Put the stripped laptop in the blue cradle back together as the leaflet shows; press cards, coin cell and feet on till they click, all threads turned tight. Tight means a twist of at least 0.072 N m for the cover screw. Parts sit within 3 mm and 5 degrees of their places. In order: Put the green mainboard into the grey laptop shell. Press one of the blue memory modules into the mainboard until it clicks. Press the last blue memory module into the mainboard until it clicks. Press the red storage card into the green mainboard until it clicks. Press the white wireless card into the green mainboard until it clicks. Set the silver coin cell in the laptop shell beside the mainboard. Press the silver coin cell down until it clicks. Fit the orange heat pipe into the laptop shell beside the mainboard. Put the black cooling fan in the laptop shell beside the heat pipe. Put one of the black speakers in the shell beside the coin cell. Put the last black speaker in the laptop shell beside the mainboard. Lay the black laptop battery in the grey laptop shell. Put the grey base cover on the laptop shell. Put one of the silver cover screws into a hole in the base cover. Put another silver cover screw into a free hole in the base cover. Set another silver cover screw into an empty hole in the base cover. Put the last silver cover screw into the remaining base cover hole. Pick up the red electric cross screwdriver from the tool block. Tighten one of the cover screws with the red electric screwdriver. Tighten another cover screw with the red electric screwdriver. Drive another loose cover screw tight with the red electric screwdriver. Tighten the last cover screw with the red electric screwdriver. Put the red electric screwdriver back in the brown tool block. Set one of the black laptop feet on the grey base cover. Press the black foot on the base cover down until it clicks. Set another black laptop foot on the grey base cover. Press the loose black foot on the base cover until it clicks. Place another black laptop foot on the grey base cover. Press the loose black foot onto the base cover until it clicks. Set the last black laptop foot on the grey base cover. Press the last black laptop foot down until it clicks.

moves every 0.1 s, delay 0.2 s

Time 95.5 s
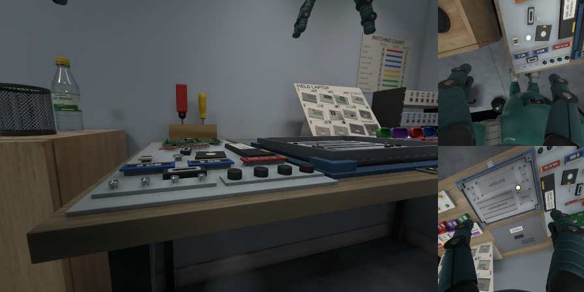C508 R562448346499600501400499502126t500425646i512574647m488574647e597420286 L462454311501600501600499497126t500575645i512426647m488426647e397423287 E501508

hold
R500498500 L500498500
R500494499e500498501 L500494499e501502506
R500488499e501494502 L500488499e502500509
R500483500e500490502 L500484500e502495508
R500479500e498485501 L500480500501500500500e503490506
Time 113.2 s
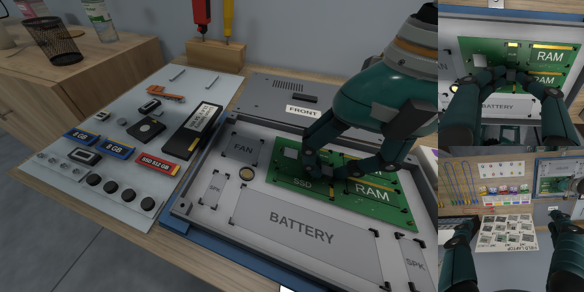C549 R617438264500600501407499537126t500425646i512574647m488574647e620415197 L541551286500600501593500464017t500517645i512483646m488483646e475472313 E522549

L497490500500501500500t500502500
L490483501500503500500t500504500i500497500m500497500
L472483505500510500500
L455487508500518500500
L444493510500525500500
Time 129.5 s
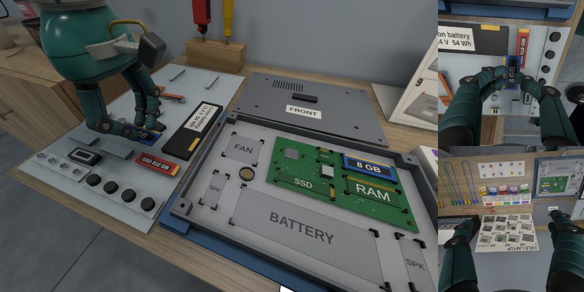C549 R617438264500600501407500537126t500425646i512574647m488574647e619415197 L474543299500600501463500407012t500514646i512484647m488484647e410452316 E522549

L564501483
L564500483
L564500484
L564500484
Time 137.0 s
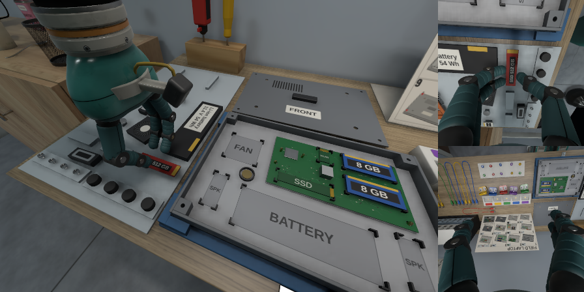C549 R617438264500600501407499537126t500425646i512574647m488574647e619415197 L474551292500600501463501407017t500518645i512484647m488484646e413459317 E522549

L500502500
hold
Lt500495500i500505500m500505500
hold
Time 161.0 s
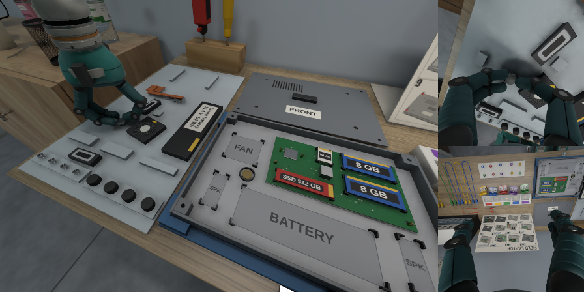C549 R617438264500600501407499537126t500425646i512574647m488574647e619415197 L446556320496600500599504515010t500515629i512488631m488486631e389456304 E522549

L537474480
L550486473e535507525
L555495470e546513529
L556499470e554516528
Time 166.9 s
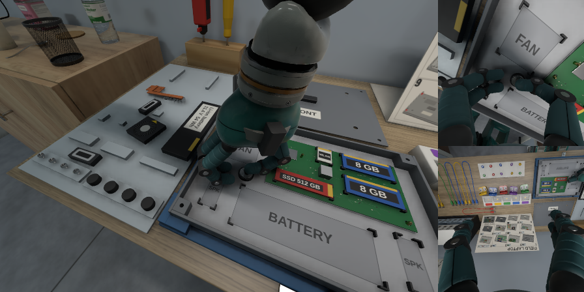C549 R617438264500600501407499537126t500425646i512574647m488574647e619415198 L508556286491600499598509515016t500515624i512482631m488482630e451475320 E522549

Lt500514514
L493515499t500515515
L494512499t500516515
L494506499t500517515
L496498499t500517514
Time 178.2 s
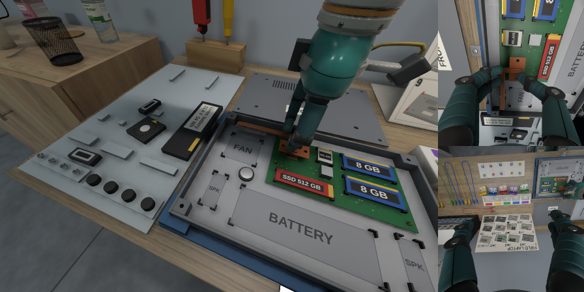C549 R617438264500600501407499537126t500425646i512574647m488574647e619415197 L531547299500600500464500407024t500519645i512478647m488478646e462468318 E522549

L499505499
L499506499501500501500
hold
L499506500
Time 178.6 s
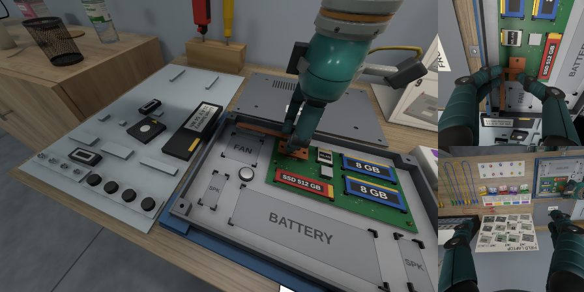C549 R617438264500600501407499537126t500425646i512574647m488574647e620415197 L531548299500600501463501407024t500518645i512478647m488478647e462468318 E522549

hold
L499506500500500500500
hold
L499503500
L499500500
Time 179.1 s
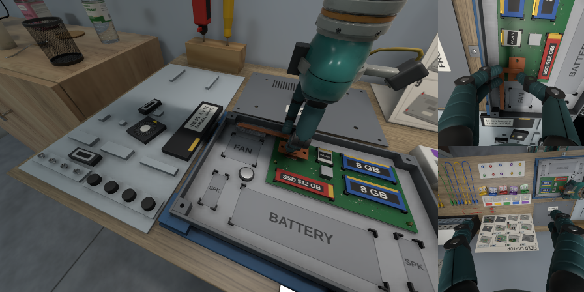C549 R617438264500600501407499537126t500425646i512574647m488574647e620415197 L531548299500600501462501407024t500518645i512477647m488477647e462468318 E522549

L498498500
L498496499
L499496499
hold
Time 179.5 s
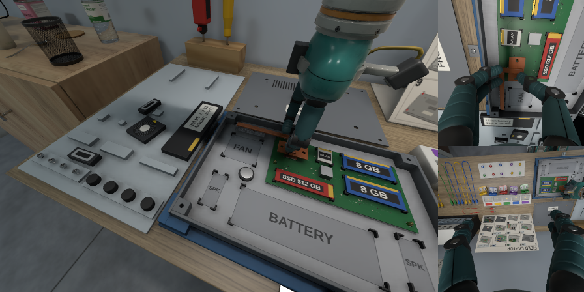C549 R617438264500600501407499537126t500425646i512574647m488574647e619415197 L530547299500600501462501407024t500518645i512478647m488477647e462468318 E522549

hold
hold
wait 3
L500503500
L500507500499499500500
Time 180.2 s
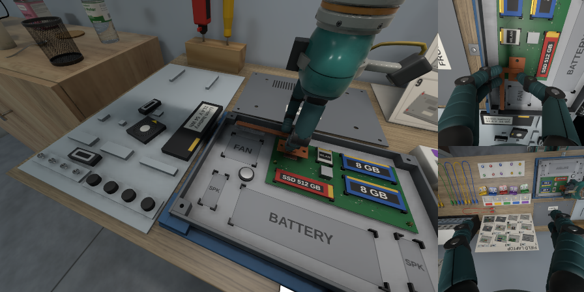C549 R617438264500600501407499537126t500425646i512574647m488574647e619415197 L530547299500600501463501407024t500518645i512478647m488477647e462467319 E522549

L500507500
L500505500
hold
hold
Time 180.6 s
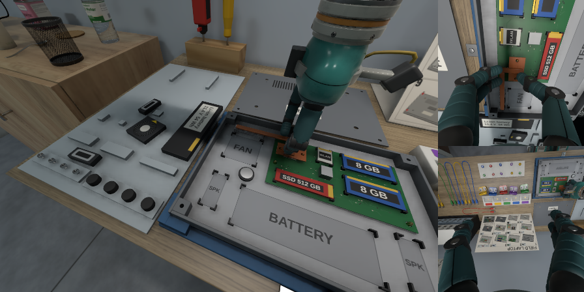C549 R617438264500600501407499537126t500425646i512574647m488574647e619415197 L530549299500600500463500407024t500518645i512478647m488477647e462469318 E522549

hold
Lt500488496i500512496m500510497
L500499499t500495498i500507497m500505498
Lt500504500i500500499m500500499
Lt500506500i500498499m500498500
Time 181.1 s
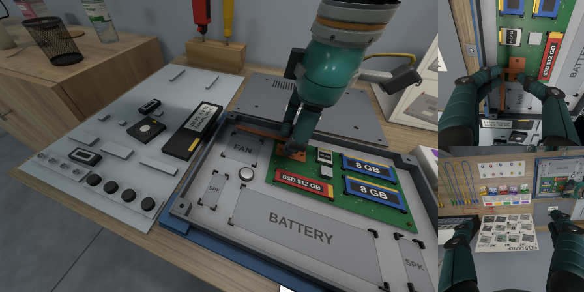C549 R617438264500600501407499537126t500425646i512574647m488574647e619415197 L530549299500600500463500407024t500519645i512478647m488478647e462469318 E522549

Lt500507501i500497500
Lt500505501
Lt500502500i500499500
hold
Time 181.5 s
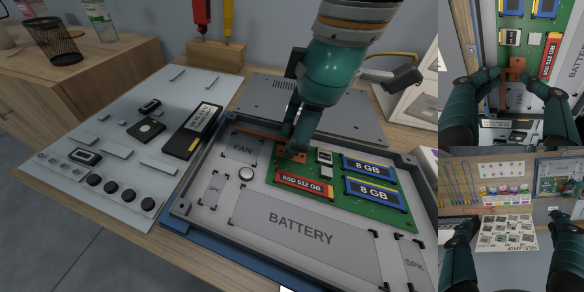C549 R617438264500600501407499537126t500425646i512574647m488574647e619415197 L530549299500600500463500407031t500524645i512477646m488477646e462469318 E522549

L499499501
L495492502
L489486503500497500500t500504500i500495500m500495500
L472486507500488500500t500510500i500490500m500490500
L456491511500480500500
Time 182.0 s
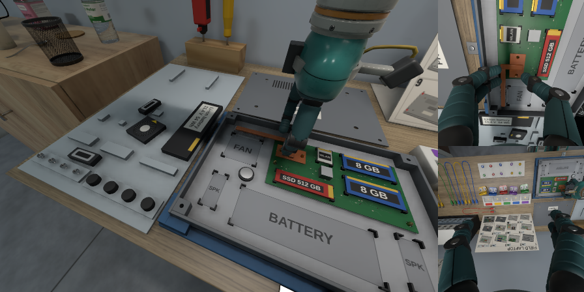C549 R617438264500600501407499537126t500425646i512574647m488574647e619415197 L528546299500600500465500406033t500526645i512475646m488475647e459467319 E522549

L449496513500474500500
L449499512500470501500
L452499512500468501500
L454500511500468501500
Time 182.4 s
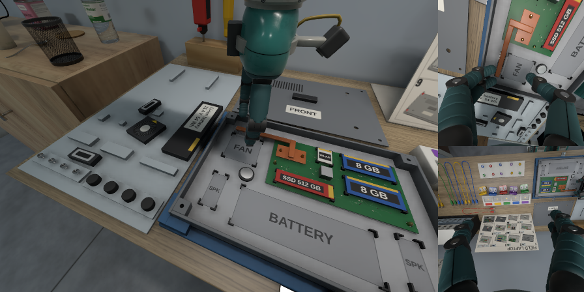C549 R617438264500600501407499537126t500425646i512574647m488574647e620415197 L507543304500600501502501400051t500535645i512467646m488467647e438464322 E522549

L455500511500468500500
L455500512500468500500e455491490
L453500512500468501500e455489486
L451500512500469501500e454489482
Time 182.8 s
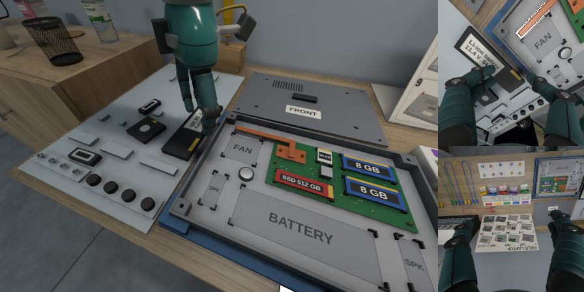C549 R617438264500600501407499537126t500425646i512574647m488574647e620415197 L487543309500600501548501412052t500535645i512466646m488466647e417461319 E522549

L451502512500472500500
L454506511500477500500
L468508509500486501500
L483510505500494501500
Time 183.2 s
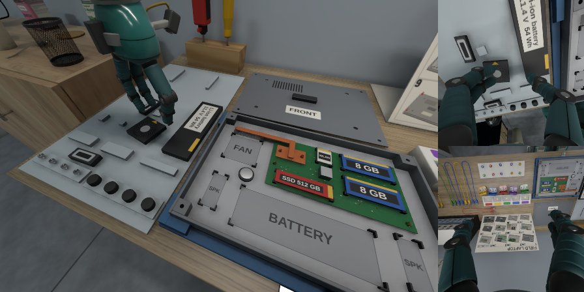C549 R617438264500600501407499537126t500425646i512574647m488574647e619415197 L468544314500600501578501437052t500535645i512466646m488466647e402458312 E522549

L494507502
L499502500500500500500
hold
L500500500
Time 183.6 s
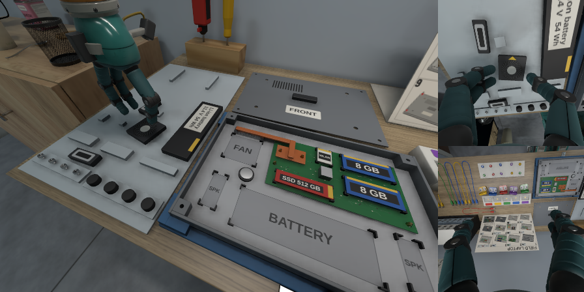C549 R617438264500600501407499537126t500425646i512574647m488574647e619415197 L461547316499600501583501444052t500535645i512466646m488466647e394457308 E522549

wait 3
L500508499
L499515499
L499517499
L500514500
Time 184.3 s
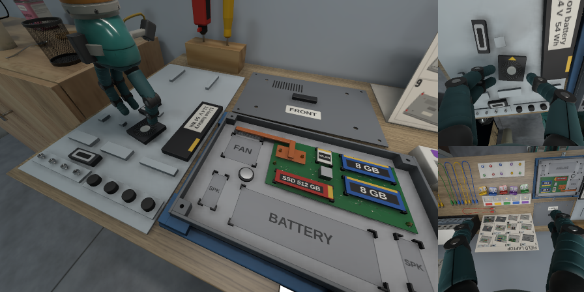C549 R617438264500600501407499537126t500425646i512574647m488574647e619415197 L461548316499600501583501444052t500535645i512466646m488466647e395458308 E522549

L500508500
hold
hold
Lt500496500i500504500m500504500
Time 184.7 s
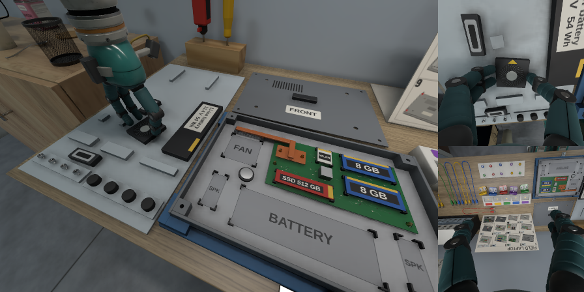C549 R617438264500600501407499537126t500425646i512574647m488574647e619415197 L461554315499600500583501444052t500535645i512466646m488466647e396461309 E522549

Lt500495500i500505500m500505500
Lm500505500
Lt500495500i500505500m500505500
Lt500495500i500505500m500505500
Lt500495500i500505500m500505500
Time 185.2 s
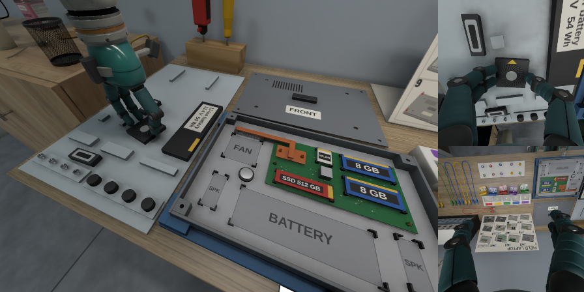C549 R617438264500600501407499537126t500425646i512574647m488574647e619415197 L461554316499600501583501444045t500531645i512470647m488470647e396461309 E522549

Lt500495500i500505500m500505500
Lt500499500i500505500m500501500
Lt500496499i500502499m500503499
Lt500491497i500506498m500506498
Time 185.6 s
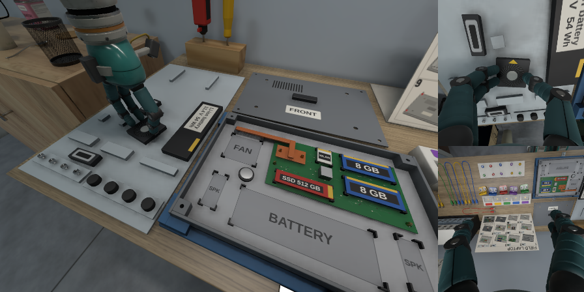C549 R617438264500600501407499537126t500425646i512574647m488574647e619415197 L461554316499600501583501444038t500528646i512473647m488473647e396461309 E522549

Lt500486496i500510497m500510497
hold
Lt500486496
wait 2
L500493500
L503483499
L516474495500498500500
L531472490500496500500e521492513
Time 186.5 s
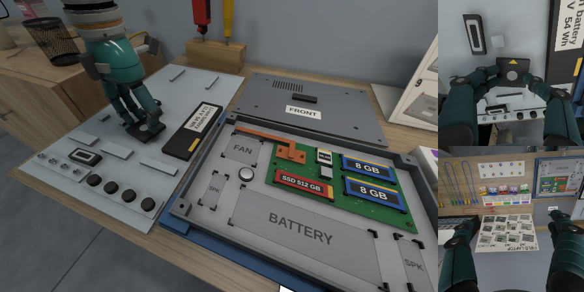C549 R617438264500600501407499537126t500425646i512574647m488574647e619415197 L461550315499600501583501444038t500528646i512473647m488473647e395460308 E522549

L547480485500494500500e538501521
L558491482500492500500e552511524
L563497480500492500500e560515523
L562500480500492499500
